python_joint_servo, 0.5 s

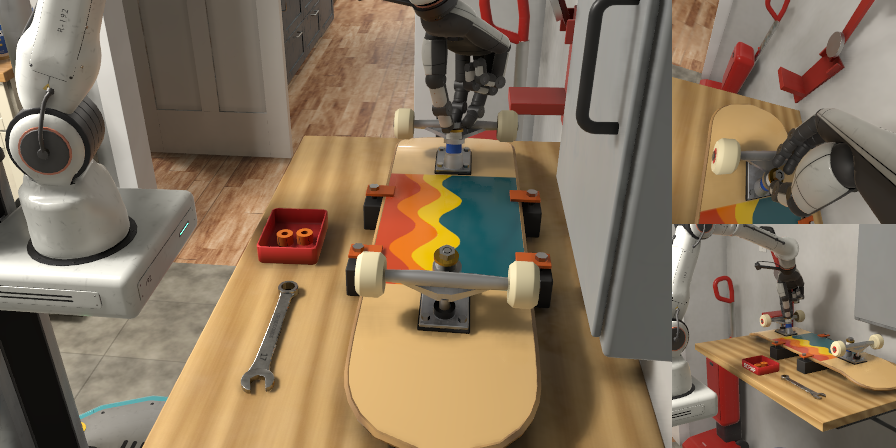R joints -12 15 94 8 54 -72, 644 192 142, 3 -16 -99, 57 81 -12, 19, tips 21 46 176, 34 86 178, 8 87 177, -14 58 87, -31 57 78. Torso joints 492. Base. Camera 647 -903 573, -16 85 -50, 99 16 -4
arm.servo_j([-0.214, 0.255, 1.647, 0.141, 0.942, -1.249])
arm.gripper.move(0.019)
arm.move_thumb(0.021, 0.046, 0.176)
arm.move_index(0.034, 0.086, 0.178)
arm.move_middle(0.008, 0.087, 0.177)
arm.move_ring(-0.014, 0.058, 0.087)
arm.move_little(-0.031, 0.057, 0.078)
torso.move(0.492)
base.move(0.000, 0.000, 0.000)

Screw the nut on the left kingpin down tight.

arm.servo_j([-0.214, 0.254, 1.650, 0.142, 0.935, -1.237])
arm.gripper.move(0.012)
arm.move_thumb(0.021, 0.050, 0.176)
arm.move_index(0.034, 0.082, 0.178)
arm.move_middle(0.009, 0.083, 0.177)
arm.move_ring(-0.014, 0.057, 0.094)
arm.move_little(-0.030, 0.056, 0.084)
